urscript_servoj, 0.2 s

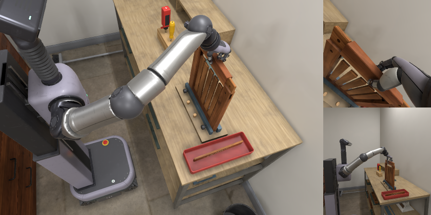R joints 132 25 64 61 107 70 -146, 627 -110 333, 2 4 -100, 100 -1 2, 17, tips 13 24 104, 20 53 106, 6 54 106, -8 36 47. Torso joints 700. Base. Camera 259 -578 877, 18 52 -84, 95 -32 1
servoj([2.3120, 0.4300, 1.1101, 1.0563, 1.8754, 1.2266, -2.5547])
rq_move(201)
set_thumb([0.013, 0.024, 0.104])
set_index([0.020, 0.053, 0.106])
set_middle([0.006, 0.054, 0.106])
set_ring([-0.008, 0.036, 0.047])
set_torso([0.700])
set_base([0.000, 0.000, 0.0000])

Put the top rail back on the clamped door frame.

servoj([2.3109, 0.4448, 1.0903, 1.1162, 1.8472, 1.1991, -2.5114])
rq_move(248)
set_thumb([0.015, 0.038, 0.100])
set_index([0.019, 0.045, 0.103])
set_middle([0.005, 0.049, 0.104])
set_base([0.000, 0.000, 0.0001])
